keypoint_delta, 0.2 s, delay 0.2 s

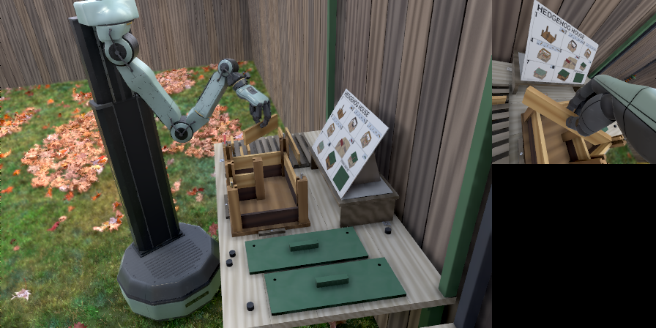R 6 621 1445, 4 100 -6, 77 -7 -63, 6, tips 19 43 148, 31 68 150, 8 68 150, -14 52 67. Base. Camera 897, -5 49 87, 100 9 0

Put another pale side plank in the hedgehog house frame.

R506482402500499496484500497t504530488i497484494m499486493r500500500 B500500500
